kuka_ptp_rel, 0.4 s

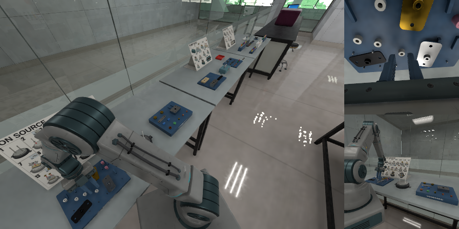R joints -55 41 1 99 10 60 19, 288 399 47, -32 -18 -93, 50 -87 0, 22. Torso joints 534. Base. Camera -2 121 698, 66 -26 -71, -37 -93 0

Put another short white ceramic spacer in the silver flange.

PTP_REL {A1 -0.17, A2 1.08, A3 0.28, A4 1.24, A5 0.15, A6 -2.36, A7 -0.01}
